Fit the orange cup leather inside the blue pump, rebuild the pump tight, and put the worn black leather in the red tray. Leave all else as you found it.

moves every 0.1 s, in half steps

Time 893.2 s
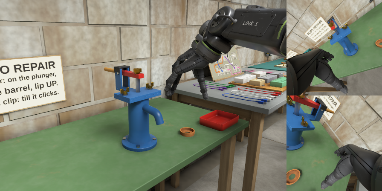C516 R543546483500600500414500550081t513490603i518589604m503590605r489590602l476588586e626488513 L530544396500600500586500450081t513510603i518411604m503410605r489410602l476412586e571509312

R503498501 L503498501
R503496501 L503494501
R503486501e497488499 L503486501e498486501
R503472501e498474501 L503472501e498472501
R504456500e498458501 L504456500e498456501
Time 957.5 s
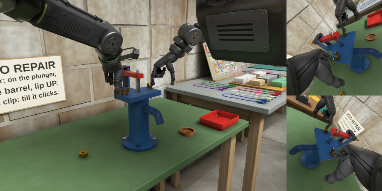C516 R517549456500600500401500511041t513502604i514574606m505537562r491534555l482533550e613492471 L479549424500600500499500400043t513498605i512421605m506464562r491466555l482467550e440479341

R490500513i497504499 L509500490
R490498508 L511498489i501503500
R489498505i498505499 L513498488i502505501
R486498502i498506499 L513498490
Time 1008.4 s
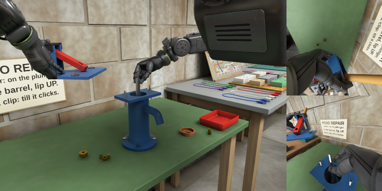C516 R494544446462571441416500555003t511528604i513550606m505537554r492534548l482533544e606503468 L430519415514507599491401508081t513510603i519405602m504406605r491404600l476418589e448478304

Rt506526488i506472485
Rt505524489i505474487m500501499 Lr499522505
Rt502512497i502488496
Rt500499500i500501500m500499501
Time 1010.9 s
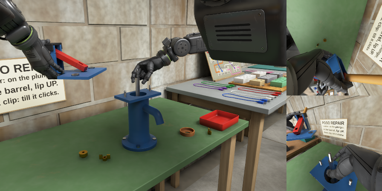C516 R494544446462571441416500555019t513518604i513561605m505537562r492534555l482533550e606503468 L430519415514507599491401508081t513510603i519405602m504406605r491404600l476418589e448478304

Rt500504500i500496500m499500500r499500500l501500500
R503498497t501515496i502485496m500500499r500500499l500500499
Rt500493501i499507501m500500501r500500501l500500501 Lr500522505
Rt500496501i499505501
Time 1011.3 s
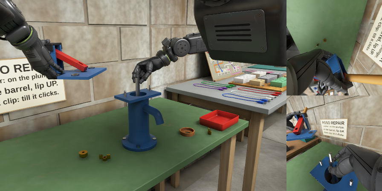C516 R494545446462571441416500555005t513528603i514552604m505537561r492534554l482533549e605503468 L430519415514507599491401508081t513510603i519405602m504406605r491404600l476418589e448478304

Rt501508498i501491497m500500499r500501500l501500500
Rt503525491i504474490m500500497r500500498l501500498
Rt504534483i506467482
Rm500500497r500500498l500500498
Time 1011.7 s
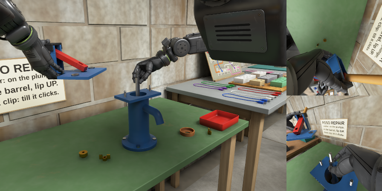C516 R494545446462571441416500555003t513529603i513551604m505537559r492534553l482533548e605503468 L430519415514507599491401508081t513510603i519405602m504406605r491404600l476418589e448478304

Rt504531483i506470482m500500497r500500498l500500498
Rr500500498
Rm500500497r500500498l501500498
Rr500500498
hold
Rm500501498r500500498l500500498
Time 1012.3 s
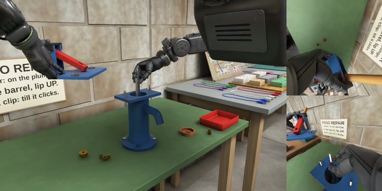C516 R494545446462571441417500555003t513529603i514551604m505537554r492533549l482533545e605503468 L430519415514507599491401508081t513510603i519405602m504406605r491404600l476418589e448478304

hold
Lr499522505
hold
Rr500501499l500501499
hold
R506494498
R506490498
R504482498r499501499l500501500
R504476498
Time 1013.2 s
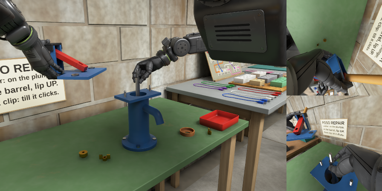C516 R494544446462571441417501555003t512529603i514551604m505538553r492534548l482534543e605503468 L430520415514507599490401508081t513510603i519405602m504406605r491404600l476418589e448478304

R506466498
R506452498
R506440498
R506424498
